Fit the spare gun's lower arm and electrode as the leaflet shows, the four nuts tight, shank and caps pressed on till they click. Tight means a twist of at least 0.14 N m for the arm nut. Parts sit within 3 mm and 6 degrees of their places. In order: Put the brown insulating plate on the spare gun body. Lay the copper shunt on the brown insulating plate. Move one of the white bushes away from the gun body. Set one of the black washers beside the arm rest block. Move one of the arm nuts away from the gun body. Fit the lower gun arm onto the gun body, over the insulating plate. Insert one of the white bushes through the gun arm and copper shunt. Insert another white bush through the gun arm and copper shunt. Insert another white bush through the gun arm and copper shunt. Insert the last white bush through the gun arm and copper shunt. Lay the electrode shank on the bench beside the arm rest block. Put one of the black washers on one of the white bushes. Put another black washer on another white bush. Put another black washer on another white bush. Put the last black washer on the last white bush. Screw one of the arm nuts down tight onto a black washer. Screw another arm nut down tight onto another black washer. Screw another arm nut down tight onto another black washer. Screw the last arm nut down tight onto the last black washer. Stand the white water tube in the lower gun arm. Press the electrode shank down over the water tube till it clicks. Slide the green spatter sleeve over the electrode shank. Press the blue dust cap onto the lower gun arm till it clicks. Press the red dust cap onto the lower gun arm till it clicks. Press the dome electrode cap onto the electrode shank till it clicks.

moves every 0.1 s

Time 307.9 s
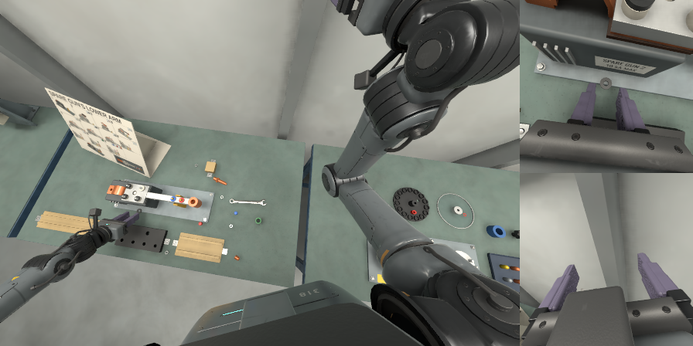C571 R537540347480514597598500521094e558622287 L360696268508584554599500484033e361575188

hold
L501502506
L502505511
L502509515
L501513515
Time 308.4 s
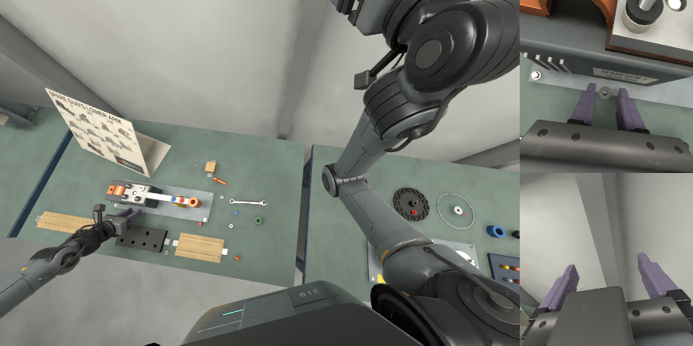C571 R537540347480514597598500521094e558622287 L361699273508584554599500484033e360576193

L502512512
L501509506
L500504502e501505501
hold
hold
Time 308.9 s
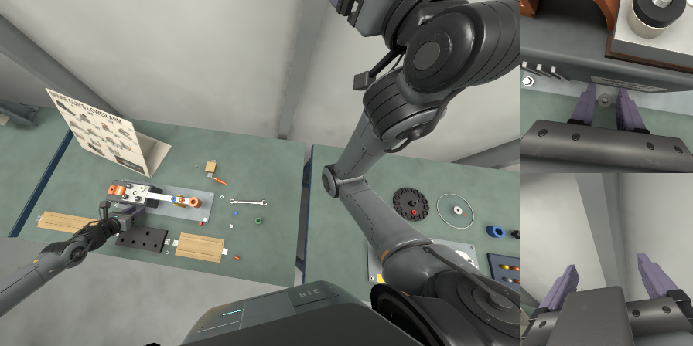C571 R537540347480514597598500521094e559622286 L361702275508584554599500485033e361580197

L500501501500501500467
hold
hold
hold
hold
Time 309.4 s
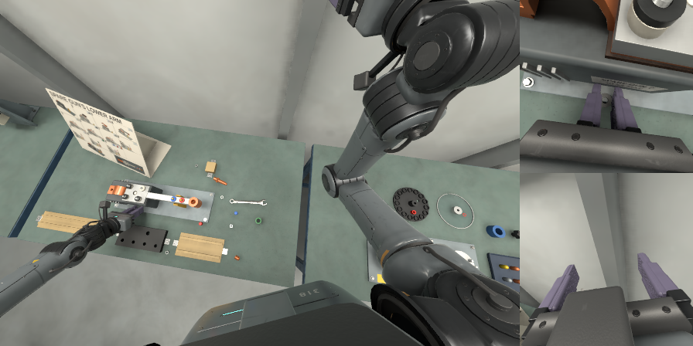C571 R537540347480514597598500521094e559622286 L361702275509584554599500484019e361580197

hold
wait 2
L501495501
L501486501
L500471501
L500458502
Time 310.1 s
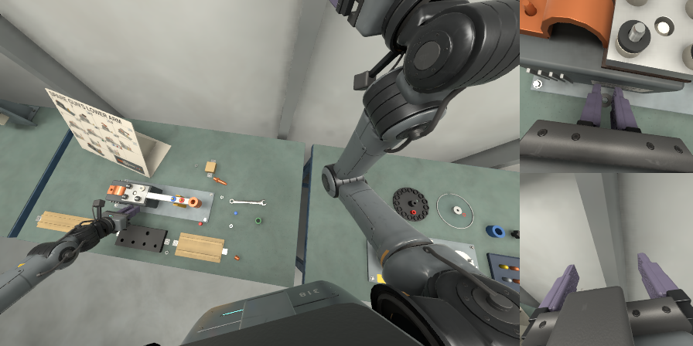C571 R537540347480514597598500521094e558622286 L361693275508584554599501484019e360577193

L501450503
L504447506
L510449513
L517454519
L524463526
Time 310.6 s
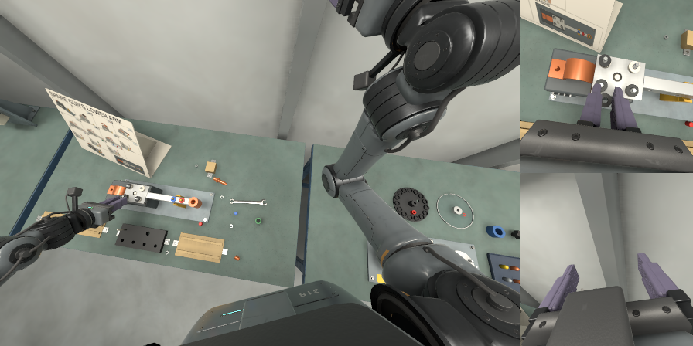C571 R537540347480514597598500521094e558622286 L367667281508584554599501484019e362569179

L529474531
L530490534
L527505530500499500500
L517512518
L506513506
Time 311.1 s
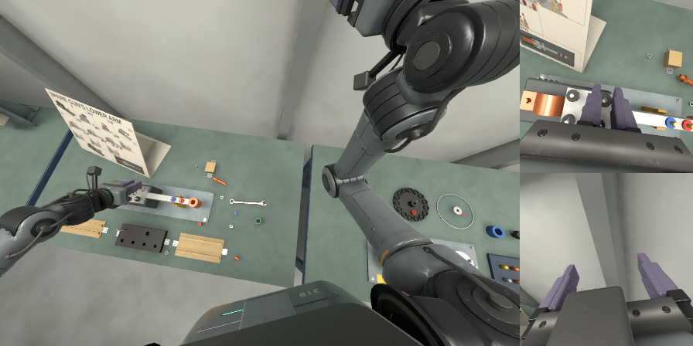C571 R537540347480514597598500521094e559622286 L380666295508584554599500485019e360572192

L500508500
hold
hold
hold
L500501499
L499503499
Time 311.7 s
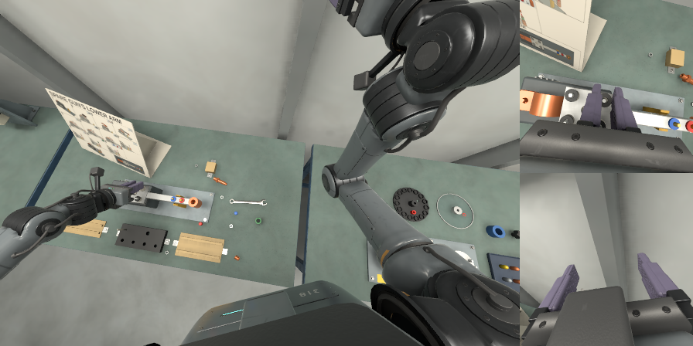C571 R537540347480514597598500521094e559622286 L379668295508584554599500485019e360572193

L499504499
L500504500
L500505500
L500505500
L500505500
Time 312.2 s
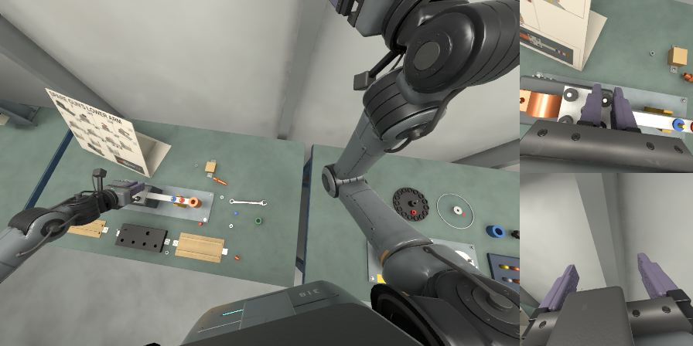C571 R537540347480514597598500521094e559622286 L379670295508584554599500485019e360573194

L500505500
L500504500
L500504500
hold
hold
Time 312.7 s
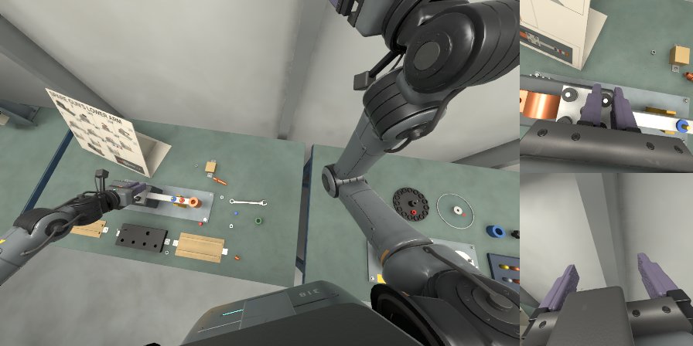C571 R537540347480514597598500521094e559622286 L379672295508584554599500485019e360573195

hold
hold
L500501500500501500510
hold
hold
hold
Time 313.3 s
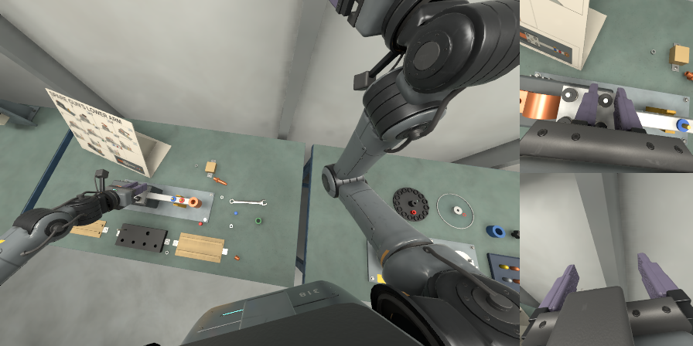C571 R537540347480514597598500521094e559622286 L379672295509584554599500484029e360573195

hold
hold
L500496500
L500490500
L507490506497500500500
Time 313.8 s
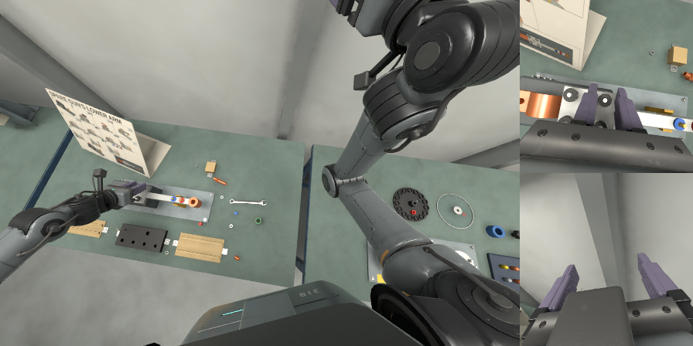C571 R537540347480514597598500521094e559622286 L379670295508584553599500484029e360573194

L520498516492500501500e500500533
L531509525488500502495
L536517529485500502500
L538524528484500502500
L538527528484500503500
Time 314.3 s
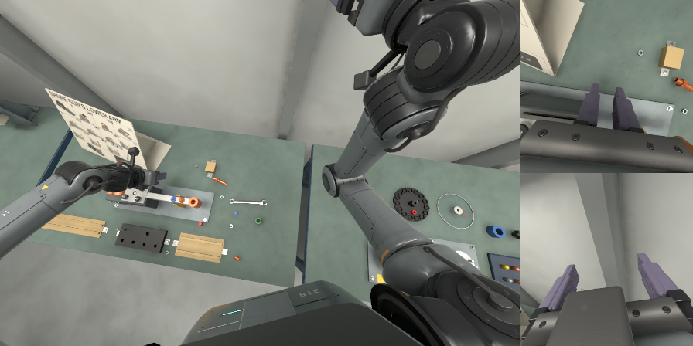C571 R537540347480514597598500520094e559622287 L397677309506595531599499484024e364576223

L537528528485500503500
L536528528485500503500
L534529526486500503500
L533530525487500502500
L527527520489500502500
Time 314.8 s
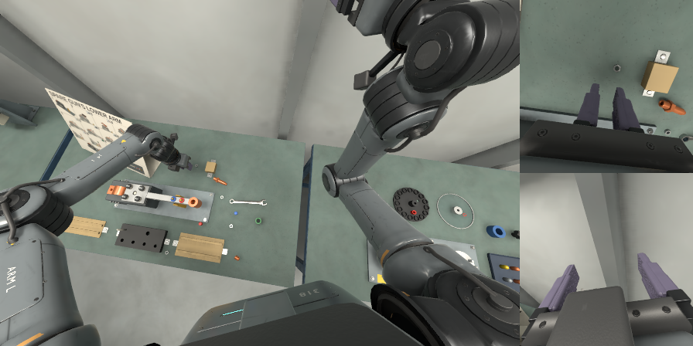C571 R537540347480514597598500520094e559622287 L416694323501600505599499484024e389585258

L518520513493500501500
L508512506497500501500
L501506501
hold
hold
hold
